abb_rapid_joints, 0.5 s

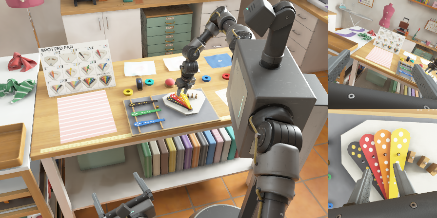R joints 52 86 -98 113 -41 -30 -16, 302 -558 82, 17 -15 -97, -83 -56 -6, 38. L joints 15 59 18 108 -60 31 -110, 508 377 475, 52 -85 -9, -85 -52 9, 110. Torso joints 910. Camera 372 832 1152, 2 -76 -65, -100 -3 1
T_ROB_R: MoveAbsJ [52.3,85.6,-97.9,113.4,-41.0,-30.2,-16.2], vmax, fine, tool0;
T_ROB_R: g_MoveTo 38.3;
T_ROB_L: MoveAbsJ [14.6,58.9,18.1,107.6,-59.7,30.7,-110.3], vmax, fine, tool0;
T_ROB_L: g_MoveTo 110.0;
Set_torso [909.9];

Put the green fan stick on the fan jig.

T_ROB_R: MoveAbsJ [58.1,73.3,-103.2,114.0,-33.1,-52.3,-47.5], vmax, fine, tool0;
T_ROB_L: MoveAbsJ [14.6,59.0,18.2,107.6,-59.7,30.7,-110.2], vmax, fine, tool0;
